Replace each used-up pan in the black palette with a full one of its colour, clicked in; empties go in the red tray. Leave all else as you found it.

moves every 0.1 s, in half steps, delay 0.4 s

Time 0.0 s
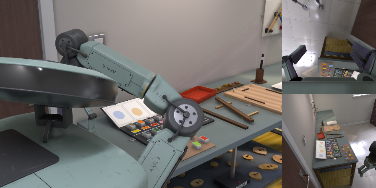C520 R451613495500600500429500570120e524595463

hold
R500494500
R500482500e500482500
R500466500e500464500
R500452500e500454500
R500446500e497452500
R500448500e497452500
R500454500e500454500
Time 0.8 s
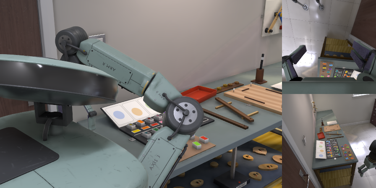C520 R451610495500600500429500570120e524594463

R500460500e503456500
R500470500e506462500
hold
hold
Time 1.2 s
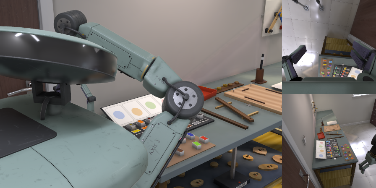C520 R451599495500600500429500570120e524584463

hold
hold
hold
hold
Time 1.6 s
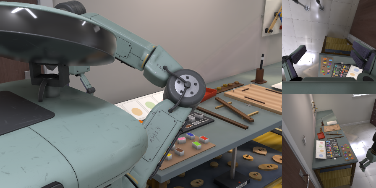C520 R451594494500600500429500570120e524576463

B501499501
B502497502
B503496503
B505494504
B506492506
B508490508
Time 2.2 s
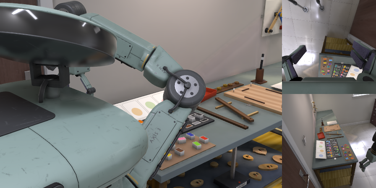C520 R451594495500600500429500570120e524577463

B509488509
B511486511
B512484512
B513483513
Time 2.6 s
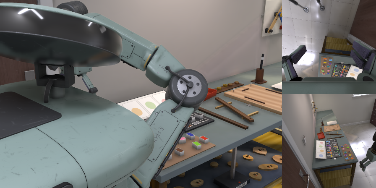C520 R453594494500600500428500569120e526577464

B514481514
B515480515
B517478517
B519476518
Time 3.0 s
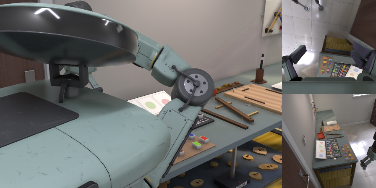C520 R456594494500600500426500567120e530577466

B520475519
B521473520
B522472522
B523470523
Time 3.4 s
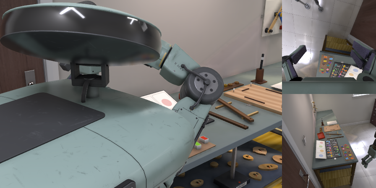C520 R461594494500600500423500563120e537577469

B524469524
B525468525
B527466527
B528464527
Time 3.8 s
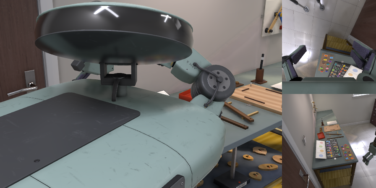C520 R468594494500600500419500559120e545577474

B528464527
B529463528
B530462529
B532460530
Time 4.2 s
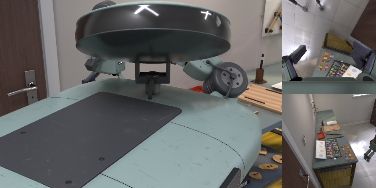C520 R476594495500600500415500552120e554577480

B532460531
B533459532
B533458532
B534457533
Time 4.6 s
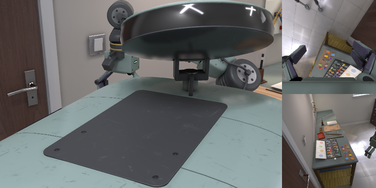C520 R486594496500600500411500545120e565577488

B535457533
B535456534
B535456534
B536455535
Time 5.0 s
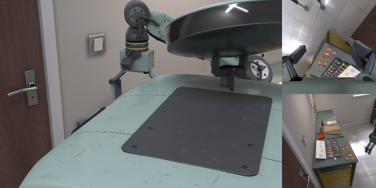C520 R497594499500600500407500537120e576577498

B536455535
B537454535
B537454535
B537453536
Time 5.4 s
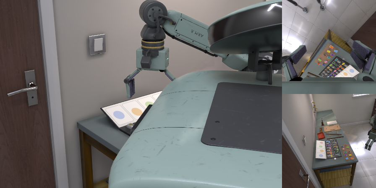C520 R508594502500600500404500527120e586577510

B537454536
B537454536
B537454535
B537453536
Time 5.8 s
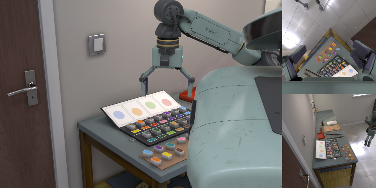C520 R518594508500600500401500517120e596577523

B537453536
B537454536
B538454536
B537454535
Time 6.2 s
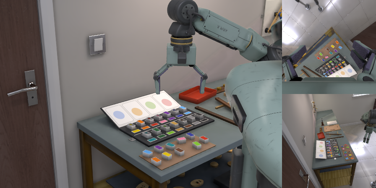C520 R529594514500600500400500506120e604577538

B537454535
B535456534
B535456534
B535456534
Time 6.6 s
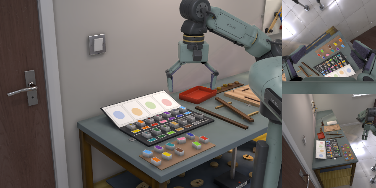C520 R538594521500600500400500496120e611577553

B535457533
B533458532
B532460531
B531460531
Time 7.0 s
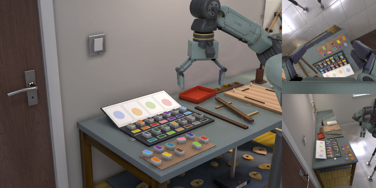C520 R547594530500600500401500485120e616577569

B531461530
B530462529
B530462529
B529463528
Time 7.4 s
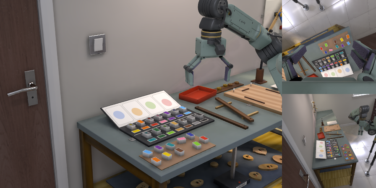C520 R554594538500600500403500476120e619577584

B528465527
B526467526
B525468525
B525468524
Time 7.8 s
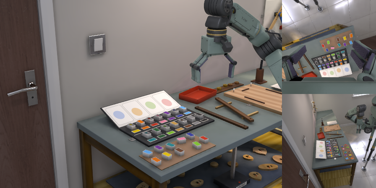C520 R560594546500600500406500467120e620577597

B523470522
B522472521
B521474521
B520475520
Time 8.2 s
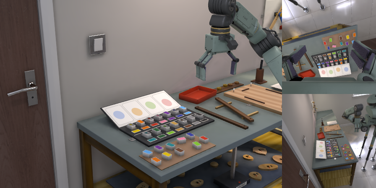C520 R564594554500600500408500460120e620577610

B518476518
B517477517
B516479515
B515481514
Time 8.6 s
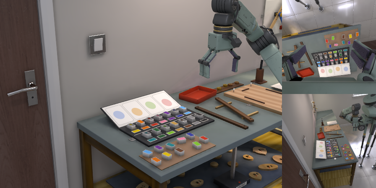C520 R568594561500600500411500454120e620577620

B513483513
B512484513
B511486511
B509488509
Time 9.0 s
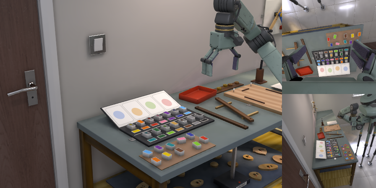C520 R570594566500600500414500449120e619577628

B508490507
B506492506
B505494505
B503495504
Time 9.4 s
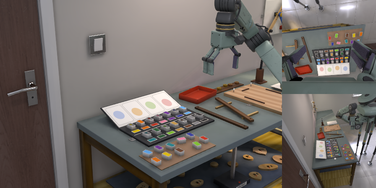C520 R571594570500600500416500446120e618577634

B502497502
hold
hold
hold
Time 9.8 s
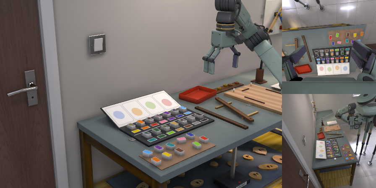C520 R572594572500600500417500445120e618577637

hold
R500500500500502500460
R497504503500506500460
R495506509500514500460
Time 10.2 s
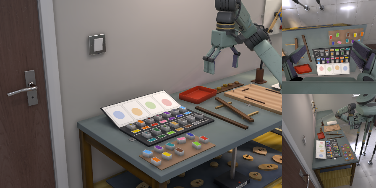C520 R572594572500600500417500444120e618577637

R491514519500528500460
R485520527500542500460
R479526535500558500460
R475532542500570500460
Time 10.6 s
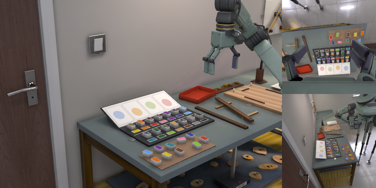C520 R572595573500600500415500447112e618577637

R473536546500576500460e522508518
R472536548500578500460e507524522
R471536546501578501467e494534524
R471536546501578501500e502526521
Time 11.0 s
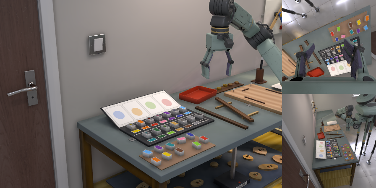C520 R568599579500600500402500480077e623576639

R473536546500578500500e516508512
R472536548500578500500e510516515
R471536549501580501500e508518515
R472536548501578501500e509510511
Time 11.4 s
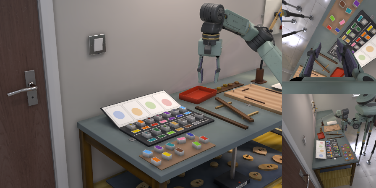C520 R562607589500600500407500537041e625579644

R472536548501578501500e505518513
R472536548500580500500e503516511
R472538548500580500500e507508507
R473534546501578501500e499518510
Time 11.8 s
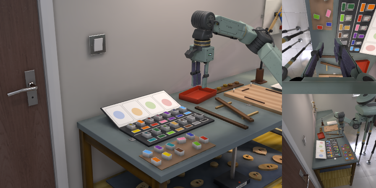C520 R556615599500600500442500582030e627583647

R472534548501578501500e495522512
R471538546500578500500
R472536548501578501500
R475532545501576501500e495522509
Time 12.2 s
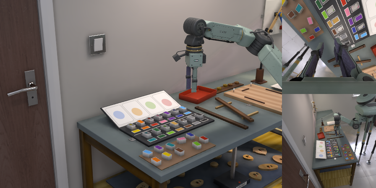C520 R550623610501600500496500600030e628585648

R477528539501564501500e489530512
R481526529500550500500
R487516520500536500500
R493508513501522501500
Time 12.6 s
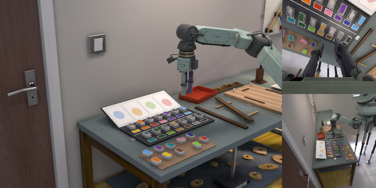C520 R544630620500600500552499586030e627588650

R497504506501510501500
hold
R500500500
hold
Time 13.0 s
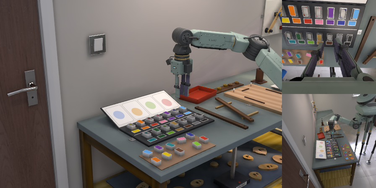C520 R541635625501600500577500564030e625592651

hold
R501506499
R503516497
R506532497
R507544495
R507560493
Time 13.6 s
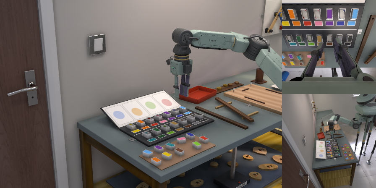C520 R541635626500600500579500562030e626591651

R510568490
R511564491
R508550494
R506536497
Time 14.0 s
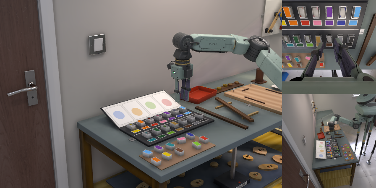C520 R542641625500600500579500562030e627594653

R503524497
R501510499500498500500
hold
hold
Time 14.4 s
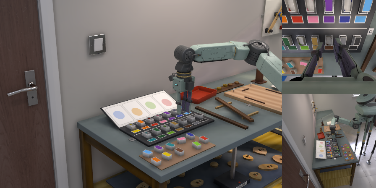C520 R544654624500600501579500562030e628599655

R500510500
R500522500
R500528500
R500524500
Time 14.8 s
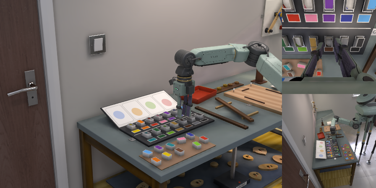C520 R544657623500600500578500563030e628600656

R501518499
R500510500500500500481
R500506500
hold
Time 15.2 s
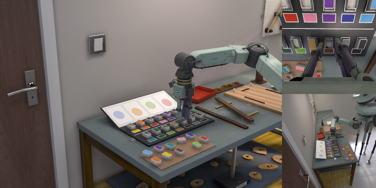C520 R544661623500600500578500563031e628602656

R500502500
hold
hold
hold
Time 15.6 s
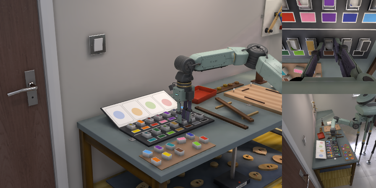C520 R544664623500600500578500563026e628603657

hold
R500490500
R500476500
R500460500
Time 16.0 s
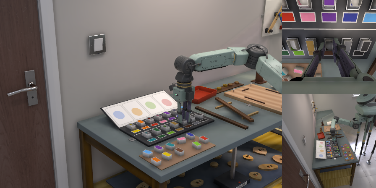C520 R544664623500600500578500563021e628603657

R503452503
R503464514
R504470531
R512482558500498500500
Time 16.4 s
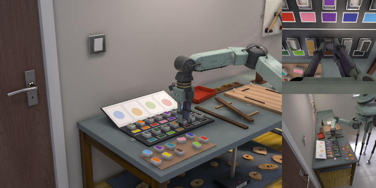C520 R544663623500600500578500563021e628602657

R516494583500496500500
R519500600500496500500
R521502607500494500500
R523500611500494500500
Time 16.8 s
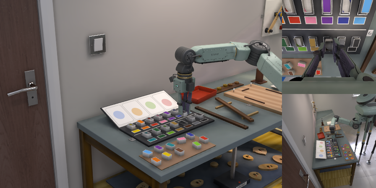C520 R545654626500600500578500563021e630599656

R521500610500494500500
R521500610501492499500
R523502608503490500500
R521502610503492500500
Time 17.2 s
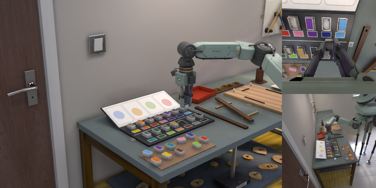C520 R549653646500600500576500565021e638601659

R521500610501492501500
R521500610501494501500
R523502608503494500500
R519506600
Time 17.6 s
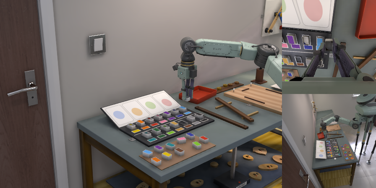C520 R553653670500600500572500570021e642604661

R516512589501496499500
R511520568
R507522542
R502512518
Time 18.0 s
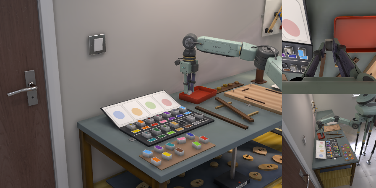C520 R558653693500600499568500573021e641606661

R499502504501500501500
hold
hold
R501500501500508500500
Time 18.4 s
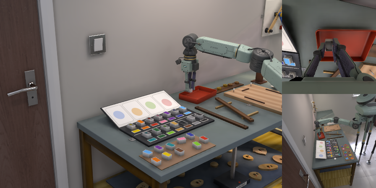C520 R561657708501600499567500574021e637609661

R503500503500518500500
R506500505500534500500
R507500507500546500500
R510500512500554500500
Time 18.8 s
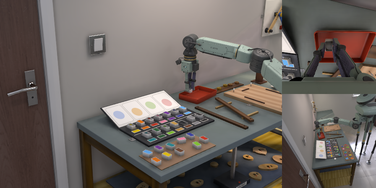C520 R561657709500600500567500574021e637609661

R513500515500556500500
R518500516500556500500
R521500519500556500500
R521500522500556500500
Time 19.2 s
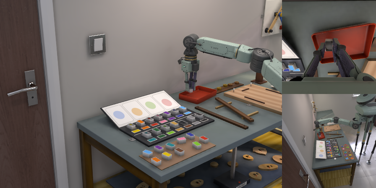C520 R562657710500600500582500557021e637609661

R522500523500556500500
R523500522501556499500
R522500520501556499500
R516500518500556500500
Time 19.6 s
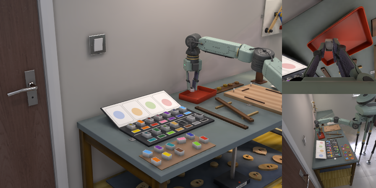C520 R566657713500600500598500519021e638609661

R513500515500556500500
R512500511500554500500
R510500510500550500500
R507504507500538500500
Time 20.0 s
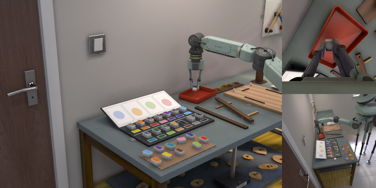C520 R570657718501600500597499478021e640608662

R503510503500524500500
R501524501
R500534500
R500534500500500500500
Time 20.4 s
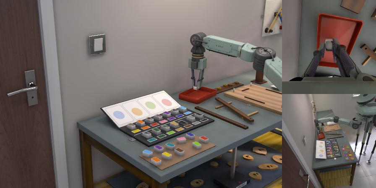C520 R573657721500600500581500442021e640608662

R500524500
R500516500
R500508500500500500510
R500502500500500500506
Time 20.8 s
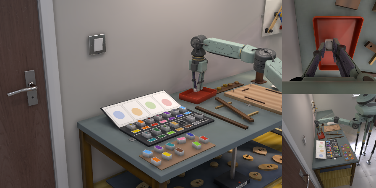C520 R574662721500600500574500433021e641610662

hold
hold
hold
hold
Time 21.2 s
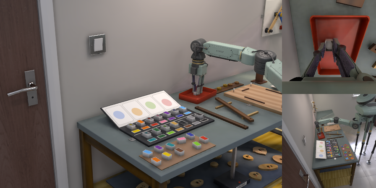C520 R574666721500600500574500433022e642612663

R500488500
R499472499
R497456494
R495452485500498500500e503484494
R491466462500494500500
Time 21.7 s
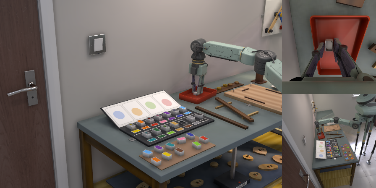C520 R574666721500600500574500433027e642612663

R486484438500490500500
R480496413500484500500
R475500398500478500500
R475500392500474500500
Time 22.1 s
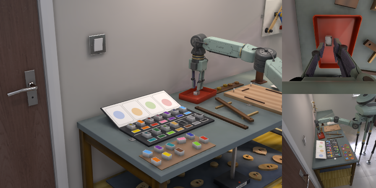C520 R573658720500600500575500433027e641608662

R475500389499472499500
R473500388497472500500
R473502388497470500500
R473500391497470500500
